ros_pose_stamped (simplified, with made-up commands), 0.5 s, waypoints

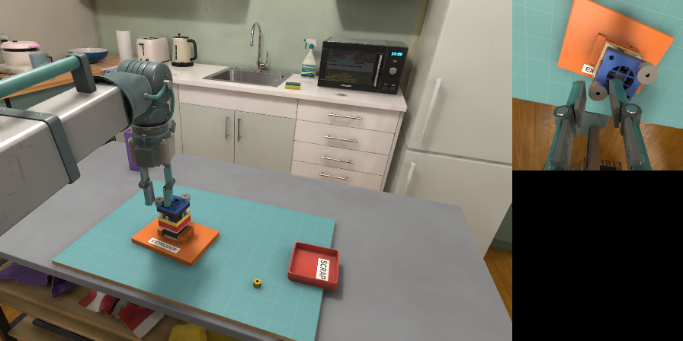R 707 47 921, 0 0 -100, 28 -96 0, 25. Camera 258 -292 1271, 85 26 -47, 31 -95 4
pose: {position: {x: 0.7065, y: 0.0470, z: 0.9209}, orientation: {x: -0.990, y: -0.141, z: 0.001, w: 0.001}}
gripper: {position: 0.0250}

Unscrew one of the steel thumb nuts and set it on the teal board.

pose: {position: {x: 0.7068, y: 0.0465, z: 0.9205}, orientation: {x: -0.990, y: -0.143, z: 0.001, w: 0.001}}
gripper: {position: 0.0124}
